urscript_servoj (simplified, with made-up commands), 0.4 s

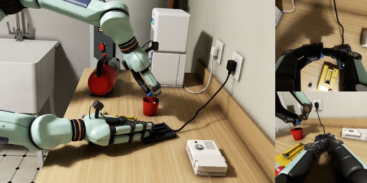R joints -64 100 -20 26 143 16 -46, 505 698 44, 35 93 -12, 93 -36 -10, 0, tips 0 21 173, 15 27 192, -15 23 191. L joints 96 28 70 83 -84 64 120, 448 830 102, 24 45 -86, 89 -45 1, 6, tips 0 15 160, 15 -13 160, -15 -13 160. Torso joints 417. Camera 982 138 460, -61 69 -38, 73 68 6
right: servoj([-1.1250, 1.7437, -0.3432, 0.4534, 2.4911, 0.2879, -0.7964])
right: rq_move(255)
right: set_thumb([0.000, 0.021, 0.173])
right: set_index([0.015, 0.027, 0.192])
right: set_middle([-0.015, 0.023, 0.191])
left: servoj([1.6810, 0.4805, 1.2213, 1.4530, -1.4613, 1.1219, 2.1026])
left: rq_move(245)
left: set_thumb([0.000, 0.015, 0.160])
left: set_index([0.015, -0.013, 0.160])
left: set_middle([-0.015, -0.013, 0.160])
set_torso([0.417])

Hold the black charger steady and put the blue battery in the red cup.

right: servoj([-1.1112, 1.7552, -0.2944, 0.4520, 2.3927, 0.2580, -0.7166])
right: set_thumb([0.000, 0.045, 0.153])
right: set_index([0.015, 0.017, 0.191])
right: set_middle([-0.015, 0.002, 0.187])
left: servoj([1.8981, 0.4021, 1.2473, 1.7100, -1.6590, 0.6929, 2.5128])
left: rq_move(255)
left: set_thumb([0.000, -0.008, 0.140])
left: set_index([0.015, 0.004, 0.149])
left: set_middle([-0.015, 0.003, 0.151])
set_torso([0.416])
